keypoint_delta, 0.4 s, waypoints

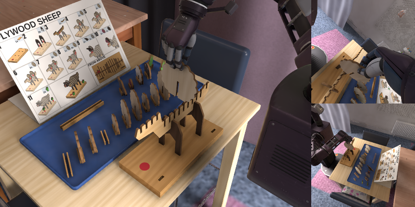R 64 424 644, 3 100 4, -64 5 -76, 2, tips 13 33 104, 17 48 103, 3 47 102, -8 34 55, -18 33 50. Base. Camera 712, 0 65 76, 100 0 0

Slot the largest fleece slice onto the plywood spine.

R510523500503499497510499502t500508497i500496498m500498498r500500500l500500500
